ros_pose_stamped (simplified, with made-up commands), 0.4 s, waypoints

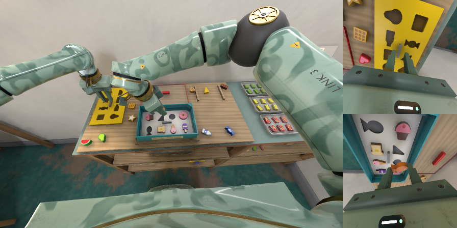R 449 16 102, 14 -37 -92, 94 35 0, 41. L 555 282 65, 0 0 -100, 0 100 0, 22. Base. Camera 159 -5 488, 56 -4 -83, -7 -100 0
right_pose: {position: {x: 0.4486, y: 0.0163, z: 0.1022}, orientation: {x: 0.557, y: 0.806, z: -0.114, w: 0.167}}
right_gripper: {position: 0.0412}
left_pose: {position: {x: 0.5555, y: 0.2824, z: 0.0647}, orientation: {x: -0.001, y: -1.000, z: -0.002, w: 0.002}}
left_gripper: {position: 0.0219}
base: {forward: 0.0000, left: 0.0000, turn_left: 0.000}

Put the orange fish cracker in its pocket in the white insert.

right_pose: {position: {x: 0.3911, y: 0.0794, z: 0.0687}, orientation: {x: 0.691, y: 0.695, z: -0.137, w: 0.142}}
right_gripper: {position: 0.0362}
left_pose: {position: {x: 0.5555, y: 0.2823, z: 0.0646}, orientation: {x: -0.001, y: -1.000, z: -0.002, w: 0.002}}
base: {forward: 0.0000, left: 0.0001, turn_left: 0.000}
